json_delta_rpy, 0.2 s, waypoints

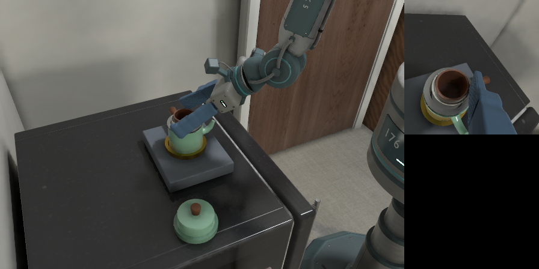R 620 -197 141, 65 -50 -58, -55 -83 10, 90. Base. Camera 792 487 635, -23 -74 -64, -96 29 0

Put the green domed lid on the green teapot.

{"arm": {"position": {"x": 0.0, "y": 0.0, "z": 15.0}, "rotation": {"roll": 0.1, "pitch": 0.3, "yaw": 0.0}, "grip": 0.99}, "base": {"forward": -0.6, "left": 0.0, "turn_left": 0.0}}
